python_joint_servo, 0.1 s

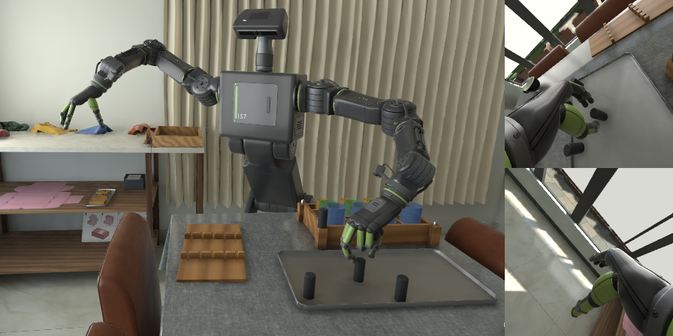R joints 31 120 -37 119 77 -54 63, 355 -524 1007, 0 0 -100, 78 -63 0, 96, tips 15 -12 123, 21 106 124, 4 106 125, -13 107 122, -28 104 102. L joints 81 59 -100 52 134 -57 -73, 550 448 822, 0 0 -100, -65 76 0, 38, tips 15 -20 124, 24 -73 125, 6 -73 125, -10 -40 66, -21 -39 59. Torso joints 375. Base. Camera 1437 520 1219, -91 -35 -24, -37 93 4
right.servo_j([0.537, 2.089, -0.646, 2.082, 1.352, -0.949, 1.106])
right.gripper.move(0.096)
right.move_thumb(0.015, -0.012, 0.123)
right.move_index(0.021, 0.106, 0.124)
right.move_middle(0.004, 0.106, 0.125)
right.move_ring(-0.013, 0.107, 0.122)
right.move_little(-0.028, 0.104, 0.102)
left.servo_j([1.407, 1.031, -1.741, 0.913, 2.343, -0.989, -1.279])
left.gripper.move(0.038)
left.move_thumb(0.015, -0.020, 0.124)
left.move_index(0.024, -0.073, 0.125)
left.move_middle(0.006, -0.073, 0.125)
left.move_ring(-0.010, -0.040, 0.066)
left.move_little(-0.021, -0.039, 0.059)
torso.move(0.375)
base.move(0.000, 0.000, 0.000)

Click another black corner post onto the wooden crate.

left.servo_j([1.367, 1.014, -1.724, 0.887, 2.356, -0.975, -1.307])
left.move_index(0.024, -0.074, 0.125)
